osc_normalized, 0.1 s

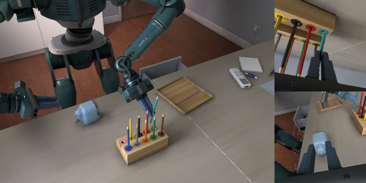R 427 -191 172, -15 90 -42, 99 16 -1, 22. L 567 129 117, 73 22 -65, -28 96 1, 6. Base. Camera 1124 -171 762, -70 31 -65, 40 92 0

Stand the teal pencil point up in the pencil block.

[0.000, 0.000, 0.000, 0.000, 0.000, 0.000, 0.60, 0.014, 0.004, -0.012, 0.022, -0.078, 0.000, 1.00, 0.000, 0.000, 0.000]
